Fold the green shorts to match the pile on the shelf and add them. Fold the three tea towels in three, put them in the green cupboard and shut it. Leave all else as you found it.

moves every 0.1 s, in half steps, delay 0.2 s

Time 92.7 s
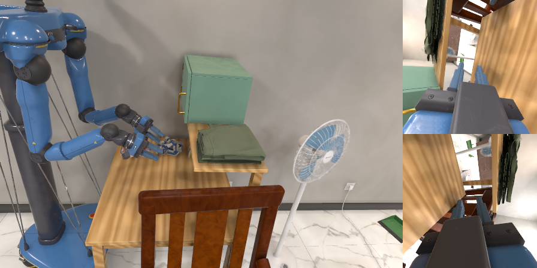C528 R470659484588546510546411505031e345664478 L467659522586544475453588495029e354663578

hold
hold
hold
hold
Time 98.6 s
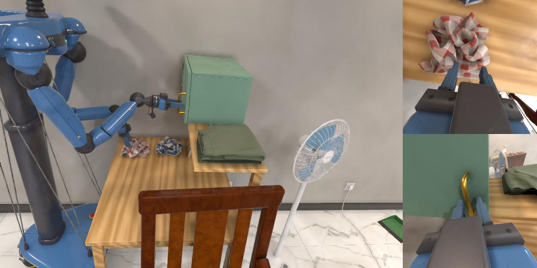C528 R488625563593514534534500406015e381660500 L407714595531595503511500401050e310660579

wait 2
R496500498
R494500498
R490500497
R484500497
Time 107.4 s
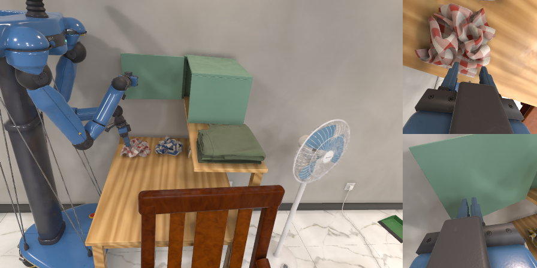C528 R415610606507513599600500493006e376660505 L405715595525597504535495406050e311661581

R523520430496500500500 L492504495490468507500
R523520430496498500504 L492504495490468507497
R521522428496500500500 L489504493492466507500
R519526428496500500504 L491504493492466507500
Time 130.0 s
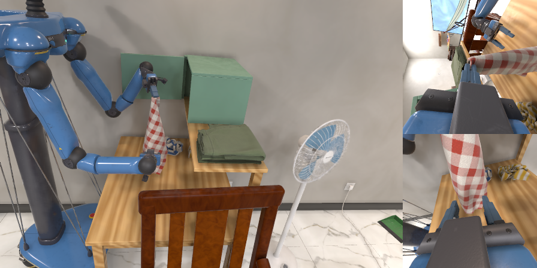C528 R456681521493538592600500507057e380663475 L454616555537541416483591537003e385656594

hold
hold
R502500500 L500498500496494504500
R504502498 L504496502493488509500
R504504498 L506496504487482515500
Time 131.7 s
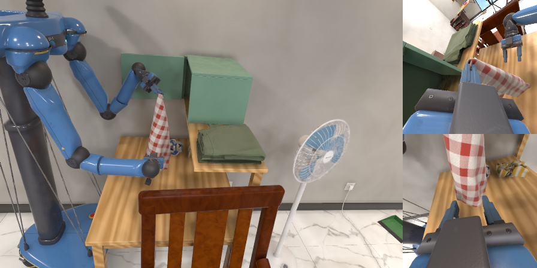C528 R460685519493539592600501507057e384662474 L460613559565535433437574477003e378660591

R506506498 L508496505482474521500
R504506496 L509496507481474519500
R504506498 L507496508483476519500
R504506498498500500500 L507496508483476519500
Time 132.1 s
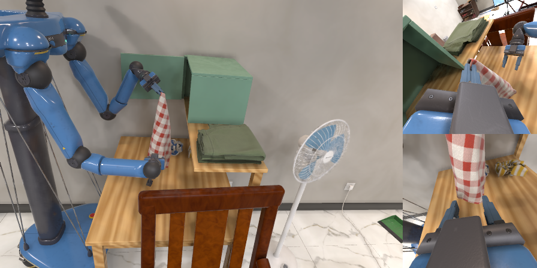C528 R461686519493540591600500507057e385661474 L462613560572537441433561457003e379660590

R504506498 L507496508481476519500
R504504498 L504496506475476516500
R504502498 L504494504473478512500
R504502498 L504494504471480510500
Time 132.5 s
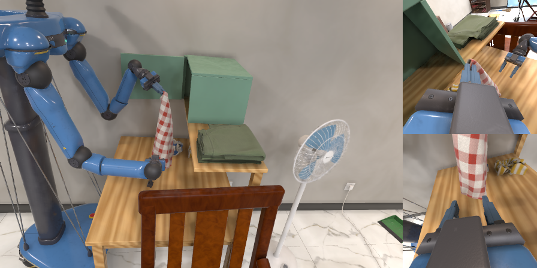C528 R462688518493541591600500507057e386661474 L464612562576540449435544437003e381659589

R504504500 L504496504471480510500
R502504500498500500500 L504496504471480510500
R502504498 L504494506471480510500
R502504498 L502494506471480510500
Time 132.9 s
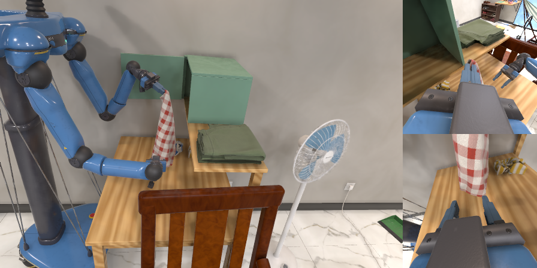C528 R463689518493541591600500507057e387660474 L465611563581536453444522420003e378660588

R502504498 L502494504471480510500
R502504498 L504494504471480510500
R504504498 L504496504471480510500
R504504500498500500500 L504496506471478510500
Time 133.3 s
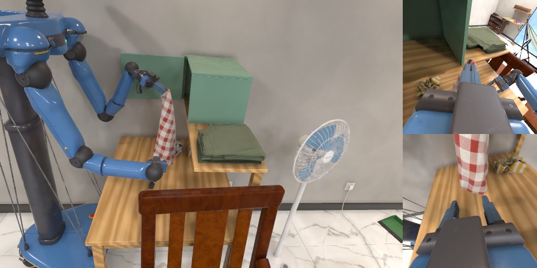C528 R463690517493541591600500507057e388660474 L465610564585532459457498410003e377661587

R502502500 L504496506471478510500
R502502498 L502496506471480510500
R502504498 L502494506471480510500
R502504498 L502494506471480510500
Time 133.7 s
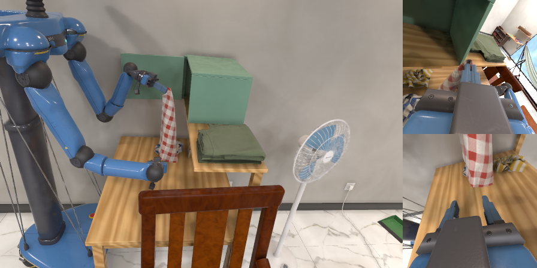C528 R464690517493542590600500507057e389660474 L467609565589531466473474407003e376661585

R502504498 L502496504471480510500
R504504500 L502496504473480510500
R504504500498500498500 L502496506473480510500
R502502498 L502496506471480510500
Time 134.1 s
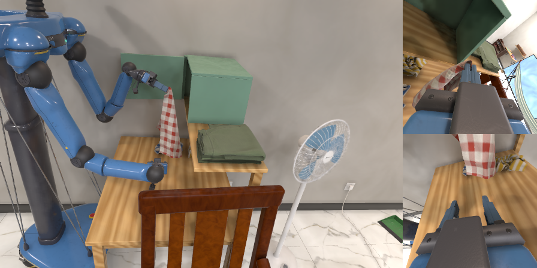C528 R465692517493542590600500507057e389660474 L467609566591531473490452413003e376661584

R500504498 L502496504471480510500
R502504498 L502498504471480510500
R502504500 L502498506471480510500
R502504500 L502496506471478510500
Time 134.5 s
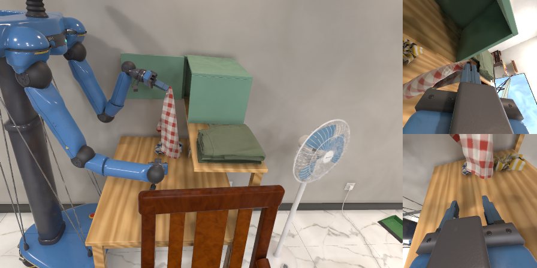C528 R465693516494543590600500507057e390659473 L468608567592534481510431428003e379660582

R502504498498500500500 L502496506471478512500
R502504498 L502498504471480512500
R502504498 L500498504473482510500
L500498504477484508500
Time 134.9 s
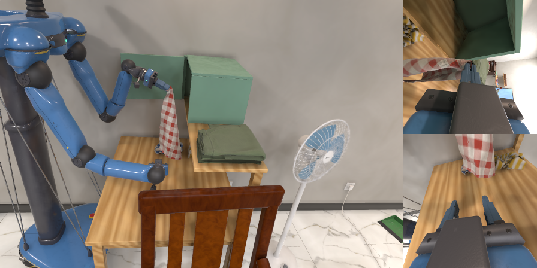C528 R466693516494544590600500507057e391659473 L469607568592538487525420445003e382658581

R502500500 L500498502484488505500
L500498500492494503500
R500500500
hold
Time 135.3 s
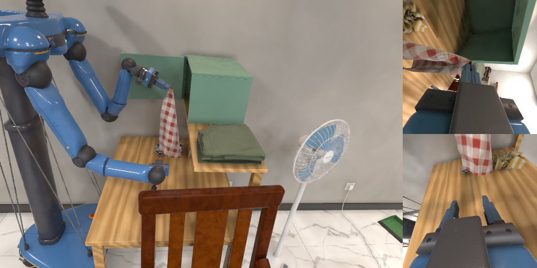C528 R466694516494544590600500507057e391659473 L469607569591541491534414461003e385657579

hold
hold
hold
hold
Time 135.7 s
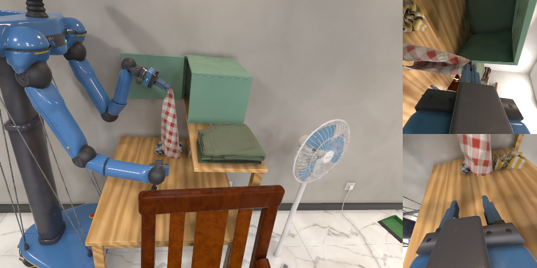C528 R466694516494544590600500507057e391659473 L469607569591541491535414462003e385657579

hold
hold
hold
hold
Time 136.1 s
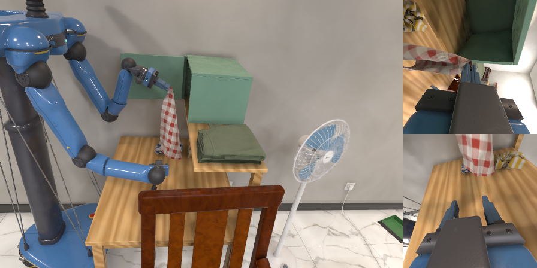C528 R466694516494544590600500507057e391659473 L469607569591541491535414462003e385657579

hold
hold
hold
hold
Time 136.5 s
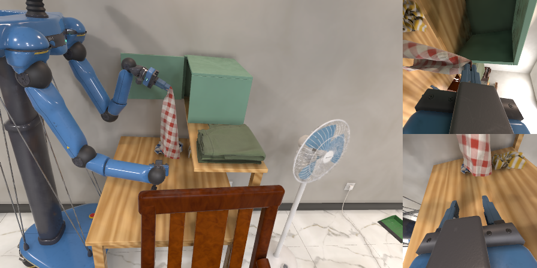C528 R466694516494544590600500507057e391659473 L469607569591541491535414462003e385657579

hold
hold
hold
hold
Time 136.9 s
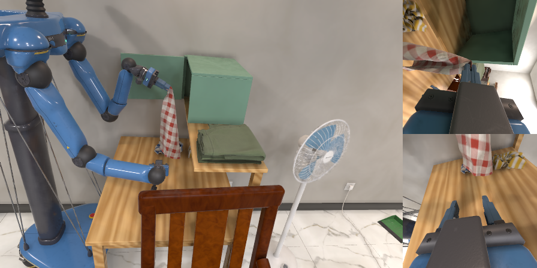C528 R466694516494544590600500507057e391659473 L469607569591541491535414462003e385657579

hold
hold
hold
hold
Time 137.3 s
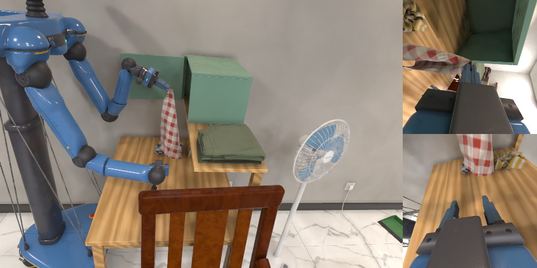C528 R466694516494544590600500507057e391659473 L469607569591541491535414462003e385657579

hold
hold
hold
hold
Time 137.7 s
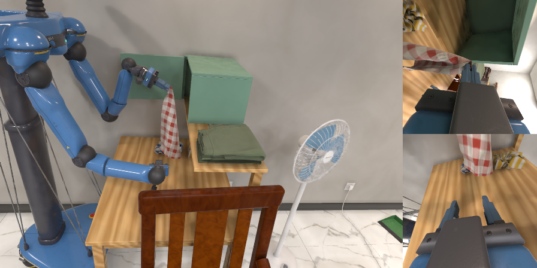C528 R466694516494544590600500507057e391659473 L469607569591541491535414462003e385657579

hold
hold
hold
hold
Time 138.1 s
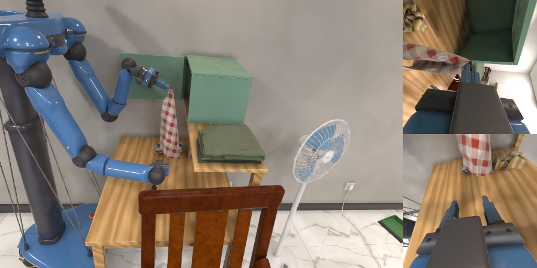C528 R466694516494544590600500507057e391659473 L469607569591541491535414462003e385657579

hold
hold
hold
hold
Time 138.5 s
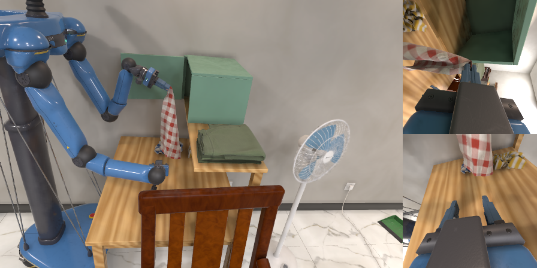C528 R466694516494544590600500507057e391659473 L469607569591541491535414462003e385657579

hold
R494500504498506500500 L500498502500494500500
R491498511498512500500 L500496502500486500500
R485498517496518502500 L500494502500478498500
R482496521496524502500 L500494502500474498500
